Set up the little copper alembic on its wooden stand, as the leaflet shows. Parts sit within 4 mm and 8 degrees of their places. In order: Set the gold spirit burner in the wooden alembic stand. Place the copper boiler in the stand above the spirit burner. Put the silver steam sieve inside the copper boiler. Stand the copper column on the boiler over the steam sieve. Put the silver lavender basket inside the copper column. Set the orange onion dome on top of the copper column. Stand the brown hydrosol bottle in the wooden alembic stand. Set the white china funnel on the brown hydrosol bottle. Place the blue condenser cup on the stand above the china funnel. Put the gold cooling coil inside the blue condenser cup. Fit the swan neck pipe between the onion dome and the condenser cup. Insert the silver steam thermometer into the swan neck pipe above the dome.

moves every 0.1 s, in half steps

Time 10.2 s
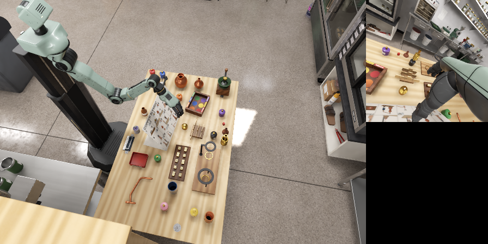C560 R477836479504600500579497438115t519487648i527625649m505626650r484626645e375826500

hold
Rm500498500
Ri497500500m500477498r500488501
Ri495500500m501448482r500451492
Ri493500499m502436455r502430465
Rm502454450r503441438
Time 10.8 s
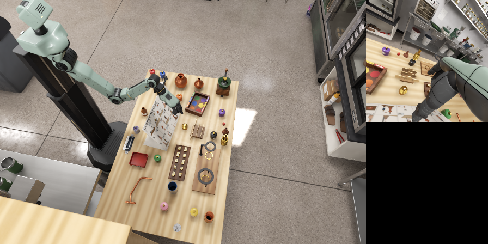C560 R476836479504600500579497438086t519487647i521622649m506562618r484562623e375826500

Rm502481465r504473445
hold
Rm500498492r500500491
Ri500501500m500499494
R495492497t500503501i500497500m500500496
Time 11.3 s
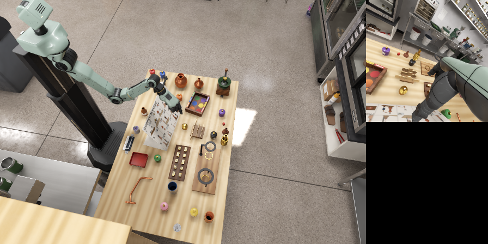C560 R476836479504600500579497438080t520487648i520621650m508552590r487548580e375826500

R489478491500502498500t500507501i500494500
R471468478499508494500t500510501i500491500
R448466459501514490500t500511500i500490500
R430470445500518486500t500510500i500490500
R421474438498520486500t500510500i500490500
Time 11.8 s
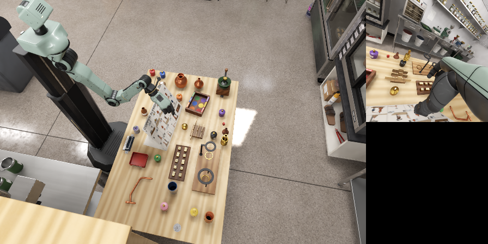C560 R464828469513599499571490430057t520502649i520606650m508552590r487548580e369829498

R418478435498520486500t500510500i500490500
R418480437496522488500t500511500i500489500
R417484439497522490500t500511500i500489500
R415488439497520492500t500510500i500489500
R413496440497520494500t500510500i500489500
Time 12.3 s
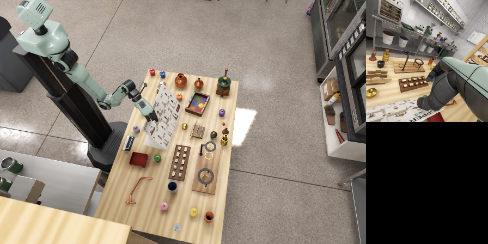C560 R441823452523597493554481418033t520518649i520589650m508552590r487548580e353836496

R411504442497522496500t499510500i500489500
R411512444498522498500t500510500i500495500
R414520447498520502500t500510500i500495500
R414526447499520504500t500502499i500495499
R414528447499520506500t501511497i502484496m500500497r500501498
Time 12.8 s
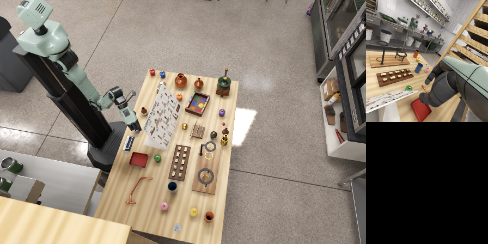C560 R417828437522597488537480409015t520530648i521578650m508552590r487548580e337840497

R416528447501520508500t500501500i500499500m500500499r500501500
R416530447503518510500t500502501m500500501r500500501
R416528447506518511500t499497501i499506502
R414528451508520511500t500509498i501491498m500500499r500500498
R413524456508520511500t500501500i500501500m499500500r499500500
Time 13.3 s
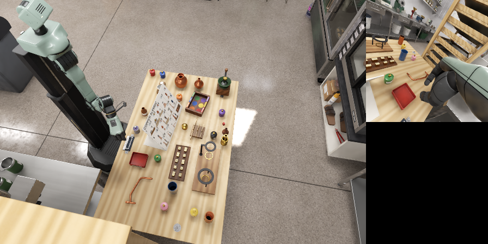C560 R393836423512599491522488403006t519537648i521572649m508553589r487549579e328841498

R407522458508520513500m500500501r500500501
R406520463508518513500m500500501r500500501
R405518469508516513500
R414514474507512509500
R427512480505508505500
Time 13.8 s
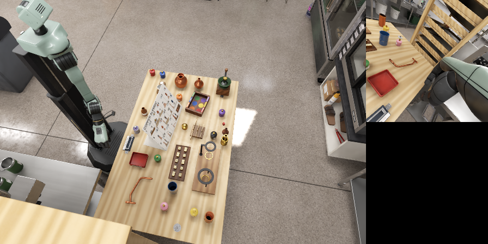C560 R368840414502600497509497400011t519534649i521578650m508553590r487549580e325841499

R448508487
R471504494501502504500
R488502498
hold
hold
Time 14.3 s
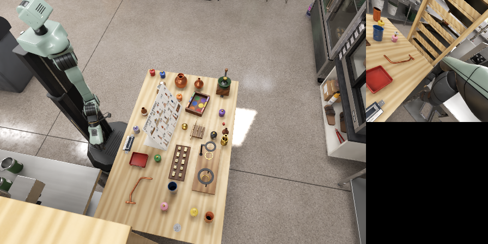C560 R362841413500600498507498400011t519534649i521578650m508553590r487549580e323841500

R500500500
hold
B499500502
B495500507
B489500515
B483500523
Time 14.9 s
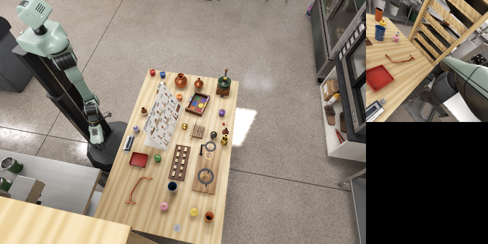C560 R362842415500600498509498400011t519534649i521578650m508553590r487549580e321841501

B478499531
B474499537
B470499542
B466499547
R500500500 B462498554
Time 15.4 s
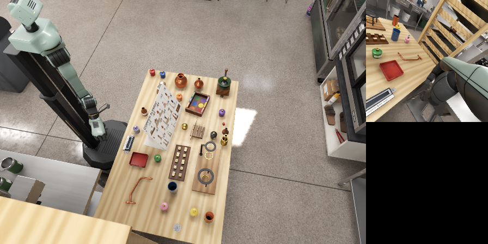C560 R361842430500600498524498403011t519534649i521578650m508553590r487549580e309841509

B459498558
R498498502 B456498560
B454497563
B453497566
B453497565
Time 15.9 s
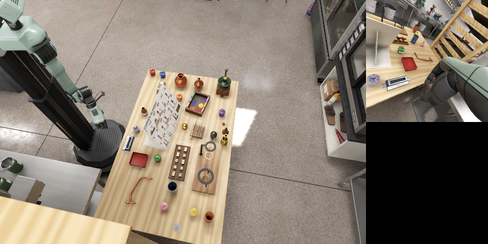C560 R356841453501600498546498411011t519534649i521578650m508553590r487549580e286841518

R500500500 B452497565
B453497565
B454497563
B456497561
B458497558
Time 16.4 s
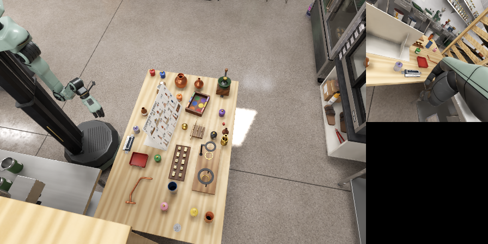C560 R344841476501600498567498426011t519534649i521578650m508553590r487549580e260841521

B461498553
B464498548
B468498544
R501500498 B472498538
B477499530
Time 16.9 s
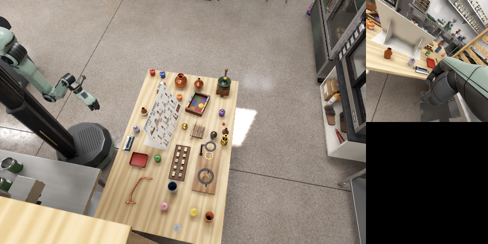C560 R332841490502600499579498439011t519534649i521578650m508553590r487549580e241841519

B482499523
B488499517
R501502499 B493499511
B498499506
B504499507
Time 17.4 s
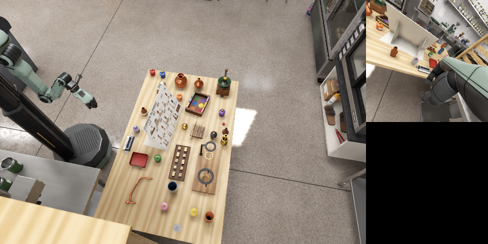C560 R327841493502600499583498444011t519534649i521578650m508553590r487549580e235841517

B511499513
B518500522
R504500504 B525500531
B531501537
B537501544
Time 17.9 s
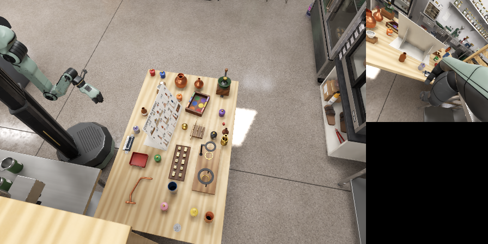C560 R338841507502600499587498450011t519534649i521578650m508553590r487549580e244841524

B542502549
B547502554
R501502504 B552503558
B556504563
B558504565
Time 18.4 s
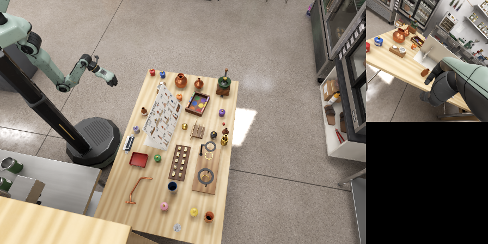C560 R358841547502600500595498468011t519534649i521578650m508553590r487549580e263841545

B561504565
B563505567
B564505568
B563505566
B563505565
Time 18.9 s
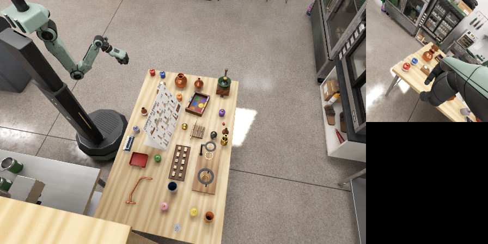C560 R372842603502600500600498494011t519534649i521578650m508553590r487549580e280841577

B562505563
B559504559
B556504556
B553504554
B549503549
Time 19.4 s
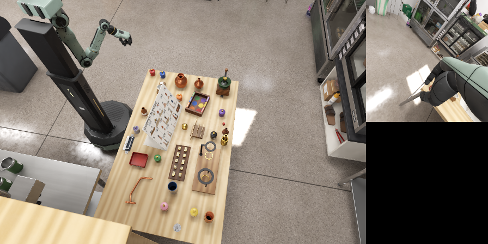C560 R371842657502600500598498517011t519534649i521578650m508553590r487549580e288841609

B544503543
R500498498 B539503539
R500498496 B534502533
B527502525
B521502520
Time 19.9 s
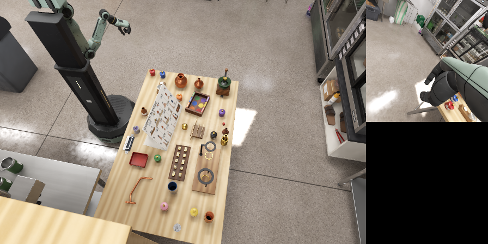C560 R364842690502600500595498532011t519534649i521578650m508553590r487549580e289841631

B514501513
R501498496 B507501505
B503501500
B507501497
B514501491
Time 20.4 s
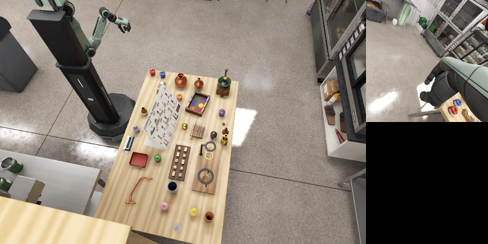C560 R363841696502600501594498534011t519534649i521578650m508553590r487549580e290841636

B522501482
B530500473
R502502504 B537500465
R502502500 B543499460
B548498456
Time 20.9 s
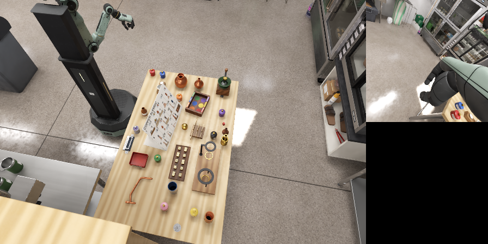C560 R372841707502600501596498526011t519534649i521578650m508553590r487549580e294841653

R502500500 B552498453
B556497451
B559496448
B562496449
B563496451
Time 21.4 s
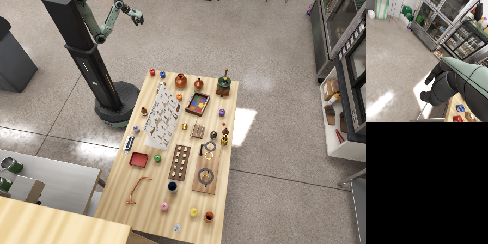C560 R393841721502600500600498510011t519534649i521578650m508553590r487549580e307841681

B562496451
B561496453
B559496456
B556496459
B552496463
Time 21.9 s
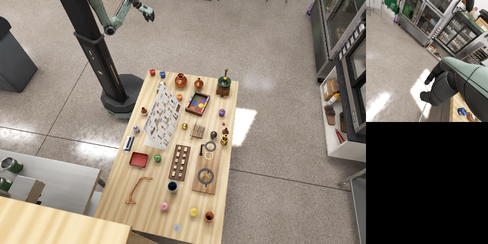C560 R418841732502600500600498492011t519534649i521578650m508553590r487549580e325841708

B548497468
B543497473
B536498477
B529498482
R497500499 B522498487
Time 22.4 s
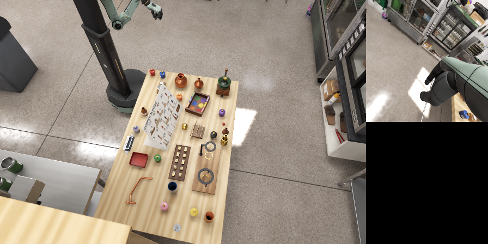C560 R435842738502600500598498481011t519534649i521578650m508553590r487549580e340841724

B515498492
B507498497
R497498499
hold
hold
